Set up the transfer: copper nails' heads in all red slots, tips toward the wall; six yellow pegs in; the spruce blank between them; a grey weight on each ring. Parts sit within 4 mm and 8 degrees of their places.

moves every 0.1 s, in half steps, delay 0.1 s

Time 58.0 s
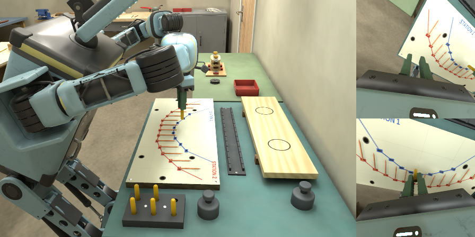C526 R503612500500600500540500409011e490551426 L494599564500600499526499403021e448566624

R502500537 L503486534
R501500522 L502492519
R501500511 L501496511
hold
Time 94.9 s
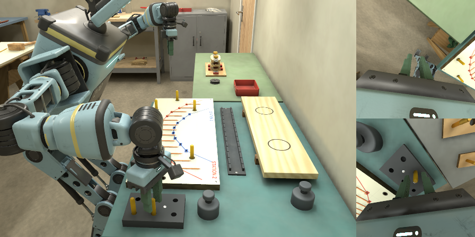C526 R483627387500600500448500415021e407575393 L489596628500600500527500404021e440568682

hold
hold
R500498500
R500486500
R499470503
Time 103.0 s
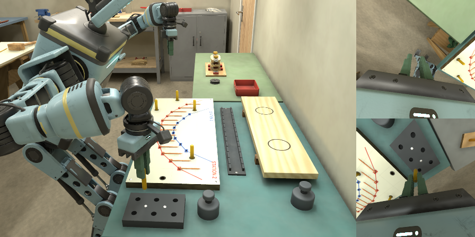C526 R479614405500600500454499411011e404575393 L489596628500600500527500404021e440567682

R532504571502486499500
R531508570502488499500e541480503 Le499500498
R529512561500490500500e541480507
R521516543e531488505
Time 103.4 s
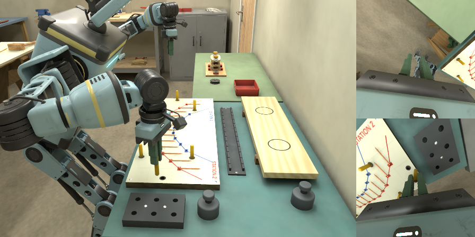C526 R486615419500600500462500408011e414571394 L489596628500600500527500404021e440567682

R509522524e512498503
R503516507
R501508502
R500504500
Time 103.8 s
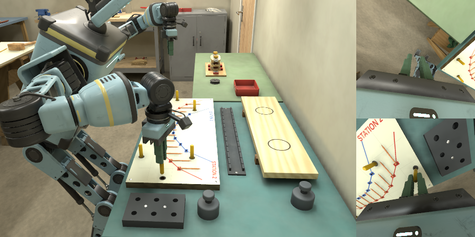C526 R487619422500600500462500407011e416570394 L489596628500600500527500404021e440568682

hold
hold
hold
R502510499
R502518499
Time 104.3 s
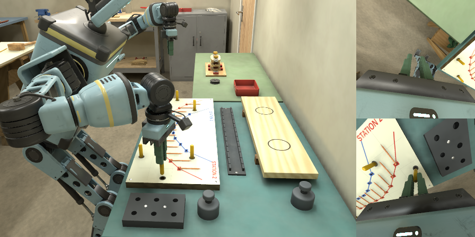C526 R487620422500600500462500407011e416571394 L489596628500600500527500404021e440568682

R499522498
R499522498
R500524500
R500522500
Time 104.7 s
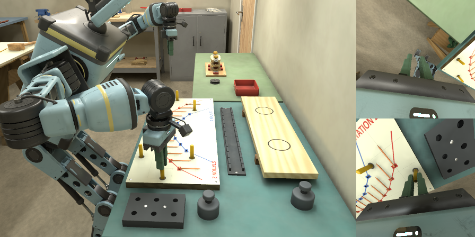C526 R487625422500600500462500407011e416572394 L489596628500600500527500404021e440568682

R500514500
R500506500500500500519
hold
hold
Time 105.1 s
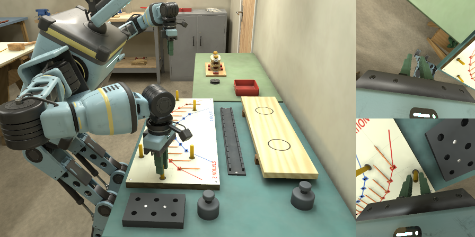C526 R487627422500600500462500407030e416572394 L489596628500600500527500404021e440568682

R500500500
R500498500 L502500499
R500486500 L514502496500496500500
R503472501500502500540 L527506492500492500540
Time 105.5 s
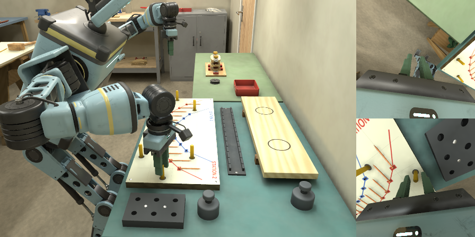C526 R487626422500600500462500407030e416572394 L490596628500600500528500404021e441568681

R516454506500508500540 L549512486500486500540e535488486
R531446514500514500540 L568516479500478500540e551480476
R553458524500524500540 L577518475500472500540e558486473
R572478530500532500540 L579518476502468499540e559490470
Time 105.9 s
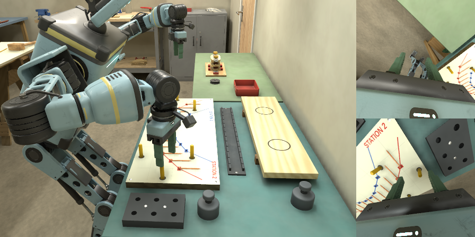C526 R494616425500600500452500412078e423568396 L504599624500600500542500409068e451565677

R577490532500534500532 L576516478502468499540
R570498531500536500500 L569516478502468499528
R565500529500536500500e562482528 L565516478499468498500
R561500526499536498500e558482530 L563514479499466498500
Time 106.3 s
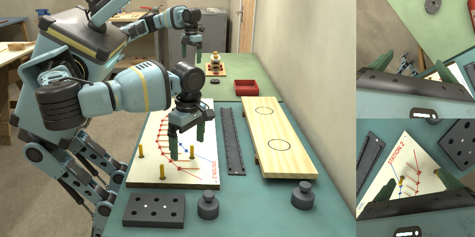C526 R510615432499600500431500428110e439563402 L519602619500600500563500422110e463563669

R560500525499536498500e555484532 L562514482499466498500
R558500525500536500500e554486534 L560514483502468499500
R558500525500536500500 L559514481502468499500
R558500525499534498500 L561512480499468498500
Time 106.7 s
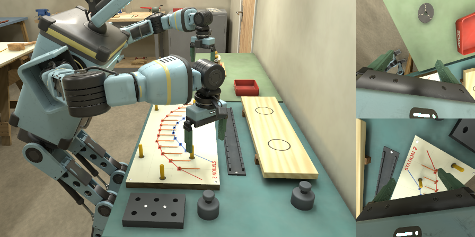C526 R523615437499600500414499450110e451560409 L533605614500600500581500441110e473563661

R558500525499534498500 L564514481499468498500
R561500526499536498500 L564514481502468499500e542494449
R564500527502536499500 L567514477502466499500
R566502528502536499500 L571514477501466497500
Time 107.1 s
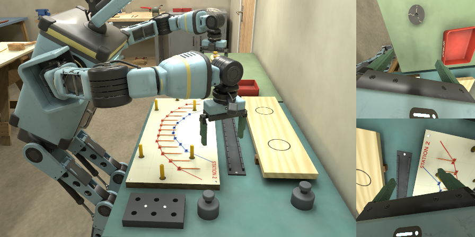C526 R536615443500600500403500475110e463560419 L547608610499600500593501463110e482563650

R572500530499536498500 L576516478499468498500
R577500532499534498500 L581518475500470500500
R574500531499528498500 L577518477502474499500
R566500527499522498500 L568516479501480497500
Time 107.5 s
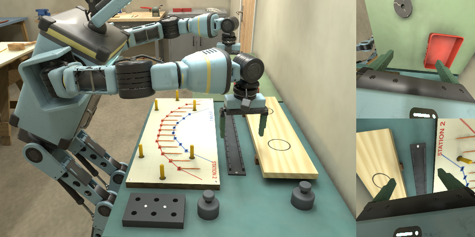C526 R552615450500600500400500500110e476561436 L564612605499600500599501485110e492565631

R550498523 L552510484
R535498517500504500500 L536506487
R521500508 L521502492502500499500
R511500504 L512502497
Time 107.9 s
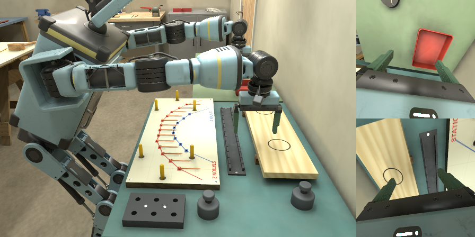C526 R560615454500600501400500506110e484564452 L572614602500600500599500490110e497567614

R504500500
hold
hold
hold
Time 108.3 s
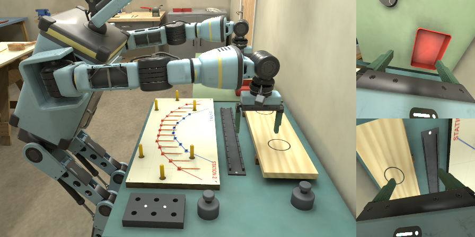C526 R561615454500600501400500506110e484565453 L573614602500600500599500490110e497567613

B502497500
B504491500
B507485500
R500502496500500500500 L500500496500500500500 B510479501
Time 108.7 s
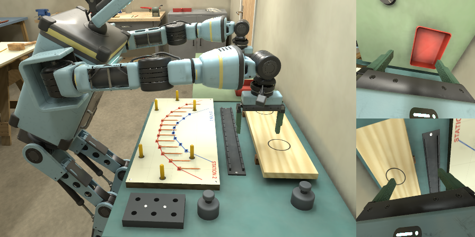C526 R562614451500600500400500506110e485565450 L574614599500600500599500490110e498567609

B513474501
L502500499 B515470501
B516468500
B517466500
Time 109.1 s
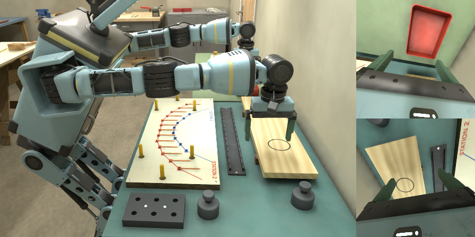C526 R568615437500600500400500506110e491564436 L579614586500600500600500490110e503567597

B518466501
B517467501
B516468501
B514472501
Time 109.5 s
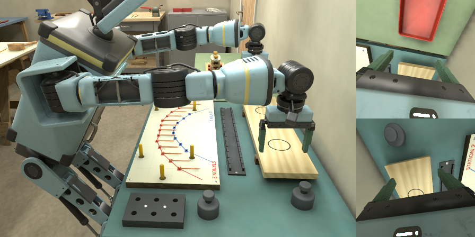C526 R574615423500600500400500505110e497564421 L586614571500600500600500490110e510567581

B511476500
B509482500
B506487500
B503494500
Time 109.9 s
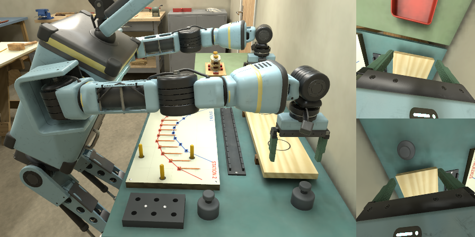C526 R578615414500600500400500505110e501564412 L589614562500600500600500490110e513567573

hold
R499498503
hold
hold
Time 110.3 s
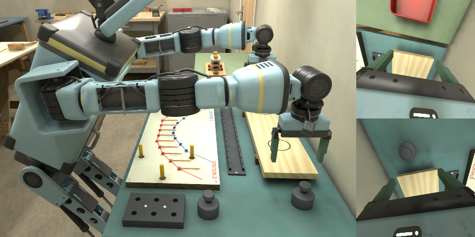C526 R578615414500600500400500505110e501565412 L589614562500600500600500491110e513567572

hold
hold
hold
R500514500 L500514500
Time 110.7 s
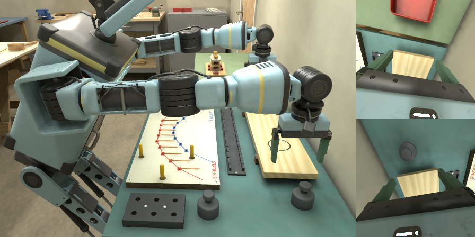C526 R578615414500600500400500505110e501565412 L589614562500600500600500490110e513567572

R500528500 L499528498
R498542501 L497542499
R499546503 L497546499
R499550503 L497550499
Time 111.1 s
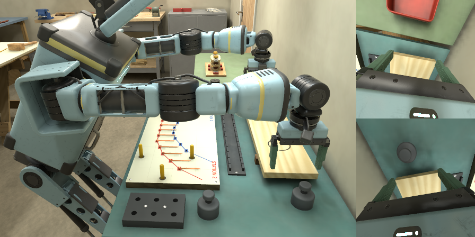C526 R578623414500600500400500505110e501568410 L589622561500600500600500490110e513571575

R500548500 L499548498
R500544500 L499544498
R501536502 L501534497
R499524507 L500522496
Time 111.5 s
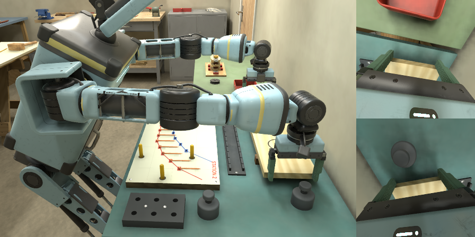C526 R578632414500600500400500505110e501573410 L589631561500600500600500491110e513576576

R500510509 L498510492
R502502513 L498504487
R501502517 L499502483
R502502523 L498502477
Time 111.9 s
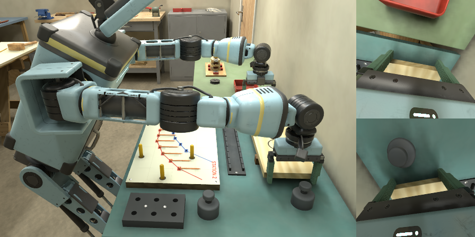C526 R578634415500600499400500507110e501574410 L589633560500600501600500492110e513577576

R502500528 L498500472
R503494530 L499494470
R501484530 L499484470
R499466531 L497466470
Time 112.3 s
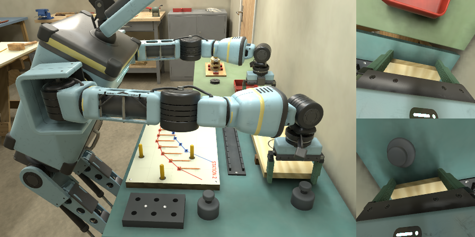C526 R578633415500600498400500508110e501573410 L589632560500600502600500493110e513576576

R494450529 L491450471
R479440530 L476440472e490466536
R462440531 L457440474e484462560
R442450532 L438450476e475468578
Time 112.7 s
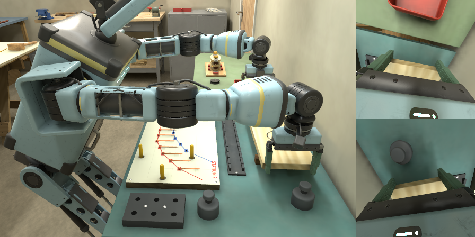C526 R574623415500600498400500508110e498566402 L584622560500600502600500493110e511570584

R425464533 L423466477e467478584
R412478533 L410478478
R405486534 L402486480494504501500
R400490532e446482437 L396490481
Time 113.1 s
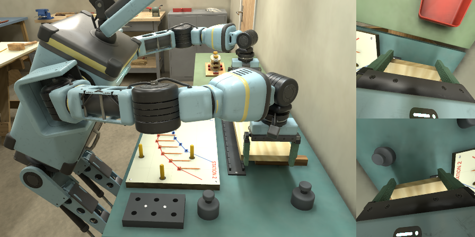C526 R556619417500600498400500508110e486561385 L566618561500600502600500493110e502568604

R396492532e444482442 L392492482
R396490532 L393492484
R395492530505496502500 L393492484
R394494528 L393494484e456496547
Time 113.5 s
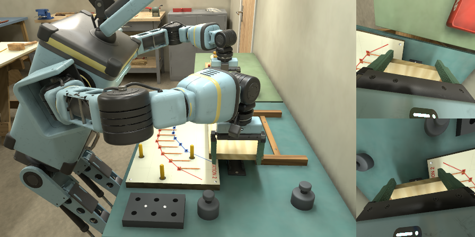C526 R533619418500600498400500508110e473559372 L544618563500600502600500493110e491568619

R396492527 L394492486
R396492527504496500500 L394494486
R396492527e448498469 L395494488
R397494526e450498473 L397494487
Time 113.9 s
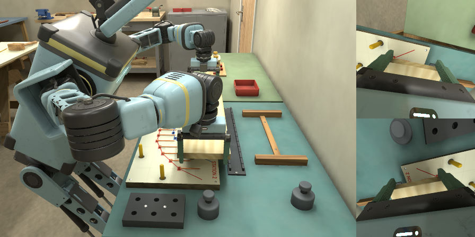C526 R511618420500600498400500508110e460561363 L521618565500600502600500493110e480569629

R406494525 L404494488
R418496523 L414498487
R431498522 L427500486
R446500521 L444500484
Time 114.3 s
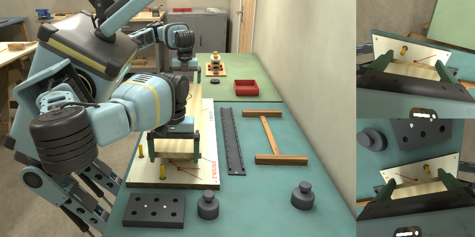C526 R493618421500600498400501508110e450563358 L503618566500600502600500493110e471570635

R463502520 L462502485
R478504519 L476504482
R491504518 L490504483
R498502519 L496502482
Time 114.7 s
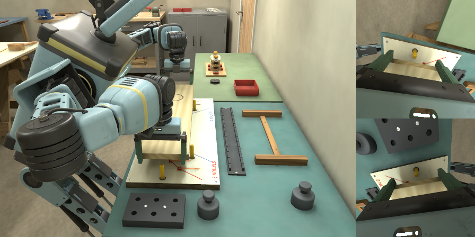C526 R487620422500600498400500508110e447565357 L498619567500600502600500493110e468570636

hold
hold
L498498481
hold
R500500518 L498502481
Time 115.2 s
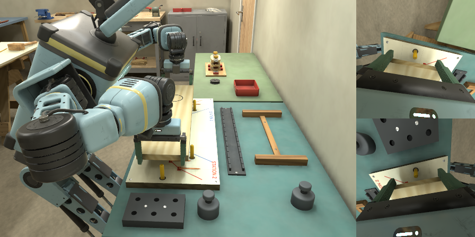C526 R487620422500600498400500508110e447565357 L498620567500600502600500493110e468571636

R500504518 L496508482
R500512518 L494516483
R500520518 L496524482
R500528518 L499528483
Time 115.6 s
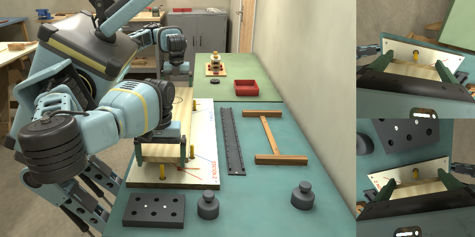C526 R487624422500600498400500507110e447566357 L497624567500600502600500493110e468572637

R500532518e513504505 L499532483
R500530518e513500505 L496532482
R500524518 L496526482
R500518518 L498518481
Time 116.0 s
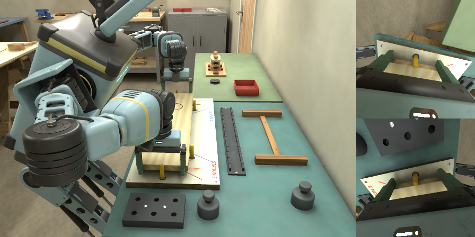C526 R487631422500600498400500507110e448567357 L497631567500600502600500493110e468575637

R501512517 L499510483
R502506513 L498504487
R501498506 L499502494
R499494498 L499500503
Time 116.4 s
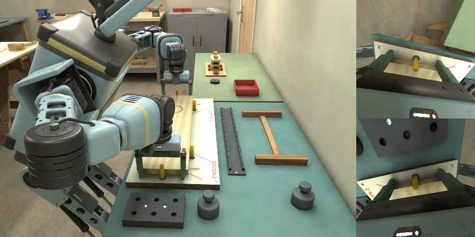C526 R487633422500600499400500507110e448568357 L497632567500600501600500493110e467575637

R500494491503496501500 L501498511
R498488487 L502488513
R498476492 L501476506
R503460496500496500460 L501464502500502500500
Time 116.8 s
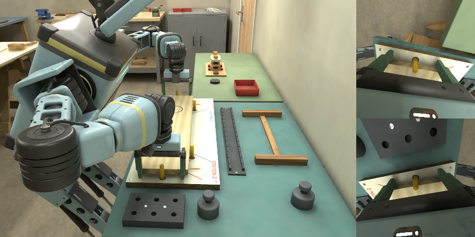C526 R487630420500600500400500506110e445568356 L497630568500600500600500491110e464575638

R505444497500492500460 L501450502500510500500e500480500
R511442490500484500460 L502448504500518500500e498478501
R520454482500478500473 L503456507500526500500
R526470476500476500500 L502464510498532501500
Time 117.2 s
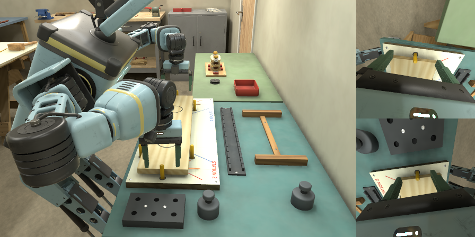C526 R489618418500600500400500495062e443565356 L498619569501600500598500479110e464571638

R528482476500474500500 L503470512498534501500
R528490476500474500500 L504474514500534500500
R528494476500474500500 L507476514500534500500
R526496476500474500500 L505478515500534500500
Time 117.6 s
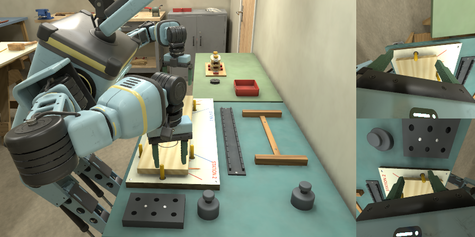C526 R496615412500600501403500475062e443565356 L499613572500600499589500454110e461570639

R527496478499474498500 L505478515500534500500
R527498478499474498500 L505480515500534500500
R525500477500474500500 L506480517500534500500
R525500477500472500500 L506482517500534500500
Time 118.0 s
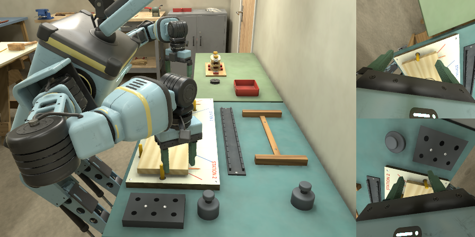C526 R501615407500600501410500456062e444566356 L500609576500600499574499432110e459570640

R526500476498472501500 L506482517500534500500
R528500476498474501500 L507482519500534500500
R528500476499474498500e506494504 L506480522502534499500
R530502475499474498500e506490504 L507480523500534500500
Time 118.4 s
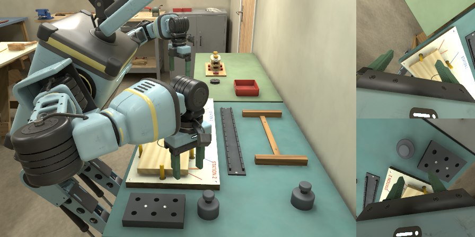C526 R507615402500600500421500438062e446565356 L501604580500600500554500416110e457570641

R532502474500474500500e511496504 L507480523500534500500
R535506470500474500500 L509478524500532500500
R537510467500476500500 L509478524500528500500
R533514471500482500500 L507478525500520500500
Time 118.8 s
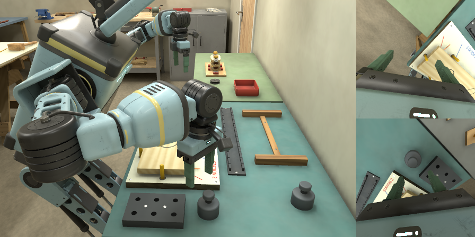C526 R515616395499600500435500424062e448565357 L503600585500600499532499405110e455570641

R522522481499490498500 L507480525
R511520490 L507484519
R505514496 L503490512
hold
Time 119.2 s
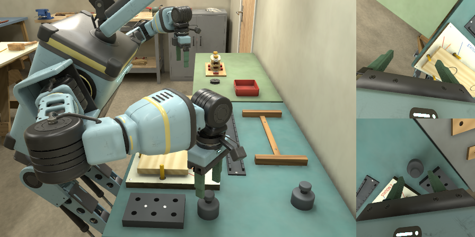C526 R518620393500600500438500421062e449566358 L504596589500600499528499404110e454570642

R500502500
L500500500
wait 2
R498516501
R501530502
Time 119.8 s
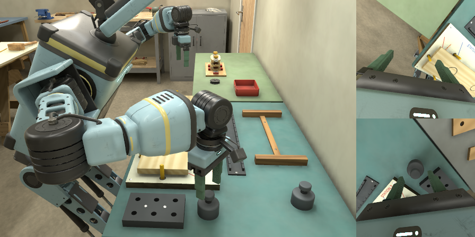C526 R518621393500600500438500422062e449567358 L504596590500600500528499404110e454570642

R500536500
R500534500
R500526500
R500518500
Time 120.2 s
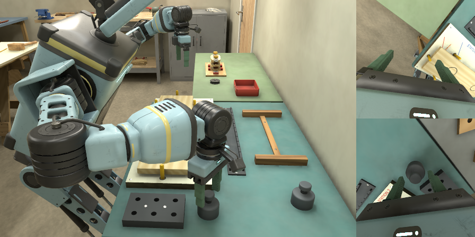C526 R518628393500600500438500422062e450569358 L504596590500600500528499404110e454570642

hold
hold
R500500500500500500460
R500500500500500500460
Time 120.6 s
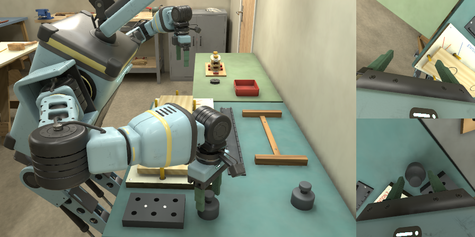C526 R518630393500600500438500422062e450569358 L504596590500600500528499404110e454570642

R500500500501500502460
R500500500501500502460
R500500500500500500470
hold
